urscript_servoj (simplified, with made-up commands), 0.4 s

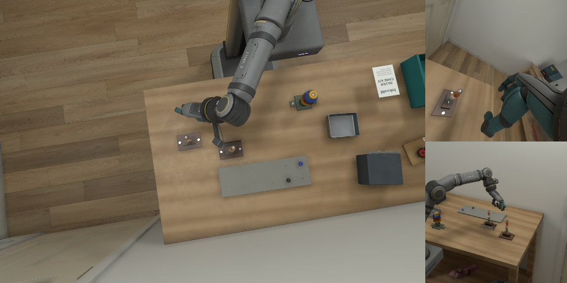R joints 36 29 4 66 -39 84 89, 412 -354 222, 0 0 -100, -47 -88 0, 33, tips 13 8 92, 12 70 93, 5 37 62. Torso joints 524. Base. Camera 579 -324 1011, -11 2 -99, 16 99 0
servoj([0.6218, 0.5007, 0.0682, 1.1445, -0.6815, 1.4731, 1.5578])
rq_move(150)
set_thumb([0.013, 0.008, 0.092])
set_index([0.012, 0.070, 0.093])
set_middle([0.005, 0.037, 0.062])
set_torso([0.524])
set_base([0.000, 0.000, 0.0000])

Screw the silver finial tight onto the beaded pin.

halt
